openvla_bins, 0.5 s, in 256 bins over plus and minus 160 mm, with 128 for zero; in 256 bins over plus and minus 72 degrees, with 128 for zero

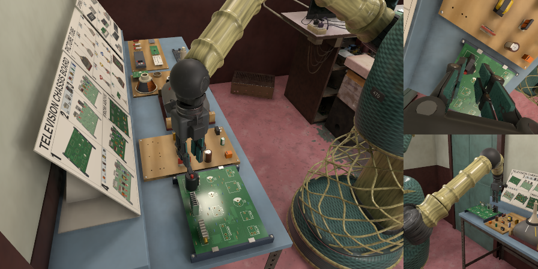R -31 55 739, -2 76 65, 88 -30 38, 27. Camera 658, 2 -76 -65

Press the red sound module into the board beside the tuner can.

117 105 157 129 73 81 60
